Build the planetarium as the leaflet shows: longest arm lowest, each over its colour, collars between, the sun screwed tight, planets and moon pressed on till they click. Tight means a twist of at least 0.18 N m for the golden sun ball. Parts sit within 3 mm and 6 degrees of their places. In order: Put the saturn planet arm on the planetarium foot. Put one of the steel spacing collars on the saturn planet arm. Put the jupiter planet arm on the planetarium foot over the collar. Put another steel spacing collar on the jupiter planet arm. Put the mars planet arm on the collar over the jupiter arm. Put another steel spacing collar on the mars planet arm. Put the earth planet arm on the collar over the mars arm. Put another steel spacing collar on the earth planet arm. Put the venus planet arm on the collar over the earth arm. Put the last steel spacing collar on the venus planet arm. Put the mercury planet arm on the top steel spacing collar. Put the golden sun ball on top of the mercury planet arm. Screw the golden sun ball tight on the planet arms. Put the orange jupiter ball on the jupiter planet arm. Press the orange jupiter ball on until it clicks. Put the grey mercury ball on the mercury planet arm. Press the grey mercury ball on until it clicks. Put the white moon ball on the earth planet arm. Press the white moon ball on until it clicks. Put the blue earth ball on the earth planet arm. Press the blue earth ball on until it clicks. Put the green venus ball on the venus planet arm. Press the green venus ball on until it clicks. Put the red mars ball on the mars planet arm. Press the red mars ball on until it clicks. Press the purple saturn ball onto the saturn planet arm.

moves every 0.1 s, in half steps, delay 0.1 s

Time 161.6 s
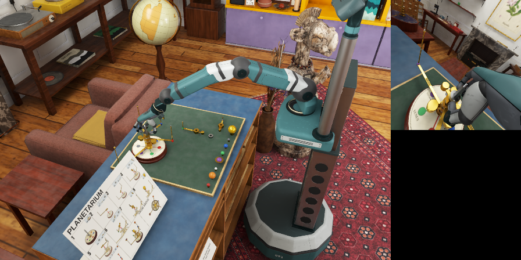C541 R429777561496598480402500520020t517522607i517571608m506543571e543697575

R502480502
R503472508498504498500m500500502
R505474514494510494500
R505478516492512493500
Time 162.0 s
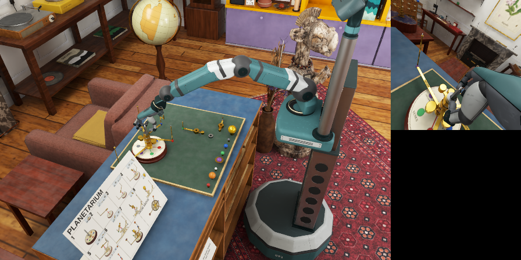C541 R429772562496598479402501522020t517523606i517571608m506543574e544695575

R503484514494510494500
R503492508
hold
hold
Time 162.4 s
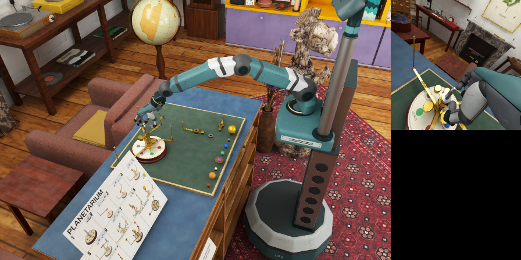C541 R430769564499597476404506528019t517523606i517571608m506543574e545694576

hold
Rt500499502i500501502
Rt501495509i499508510
Rt501483517i498520517
Rt501473516i499527514
Rt501471508i500522506
Rt498481501
